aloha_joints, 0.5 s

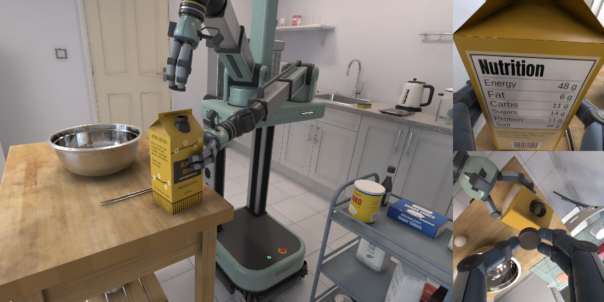R joints 51 116 150 -6 -101 -15, 389 -635 307, 8 -26 -96, 77 -60 22, 23, tips 0 -20 145, 12 21 146, -12 19 146. L joints -62 80 240 77 -17 10, 404 -638 129, 19 -95 -23, -98 -20 0, 88, tips 0 53 146, 12 -52 146, -12 -52 147. Torso joints 684. Camera 985 -902 386, -77 53 -36, 56 83 5
[-1.078, 1.404, 0.240, 1.335, -0.295, 0.176, 0.70, 0.000, 0.053, 0.146, 0.012, -0.052, 0.146, -0.012, -0.052, 0.147, 0.897, 2.023, 0.150, -0.100, -1.768, -0.253, 0.18, 0.000, -0.020, 0.145, 0.012, 0.021, 0.146, -0.012, 0.019, 0.146, 0.684]

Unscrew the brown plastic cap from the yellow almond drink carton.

[-1.076, 1.406, 0.239, 1.321, -0.295, 0.191, 0.77, 0.000, 0.059, 0.145, 0.012, -0.058, 0.146, -0.012, -0.058, 0.147, 0.994, 2.048, 0.082, -0.081, -1.702, -0.282, 0.07, 0.000, -0.005, 0.139, 0.012, 0.007, 0.142, -0.012, 0.007, 0.142, 0.684]
